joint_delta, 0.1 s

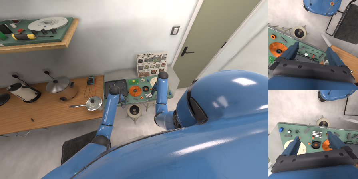R joints 34 11 103 0 -114 -34, 421 -445 1018, 0 0 -100, 0 100 0, 94. L joints -37 20 90 0 -110 37, 455 -67 1017, 0 0 -100, 0 100 0, 94. Torso joints 831. Base. Camera 93 -32 1746, 51 -26 -82, -45 -89 0

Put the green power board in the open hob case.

R500501499500500500500 L500501499500500500500 B527488500
